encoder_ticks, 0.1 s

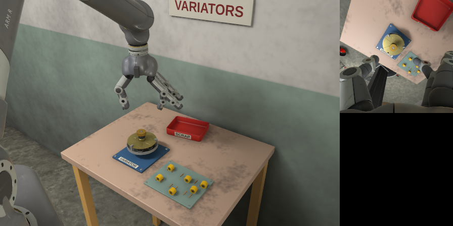R joints -58 44 -31 85 7 67 43, 553 382 209, 0 0 -100, 76 -64 0, 93, tips 0 -59 175, 30 122 159, 0 57 178, -30 122 159. Torso joints 879. Camera 127 -366 665, 50 70 -50, 80 -59 -3
1386,2551,1700,3018,2122,2815,2535,93,0,-59,175,30,122,159,0,57,178,-30,122,159,879

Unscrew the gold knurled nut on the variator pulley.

1352,2574,1648,3021,2171,2821,2724,70,0,-47,175,30,124,157,0,45,178,-30,124,157,878
